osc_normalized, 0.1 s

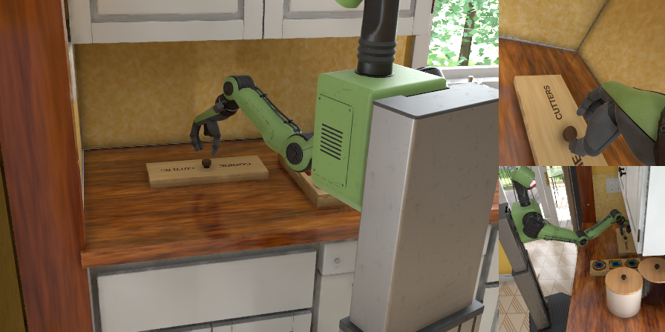R 704 -30 84, 0 0 -100, 95 31 0, 42, tips 15 18 124, 24 76 125, 6 75 125, -10 40 66. Base. Camera -684 752 710, 76 -51 -39, -55 -84 2

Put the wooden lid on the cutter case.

[0.001, 0.000, -0.053, 0.000, 0.000, 0.000, 0.11, 0.000, 0.000, 0.000, 0.000, 0.000, 0.000, 0.000, 0.000, 0.000, 0.000, 0.000, 0.000, 0.000, 0.000, 0.000]
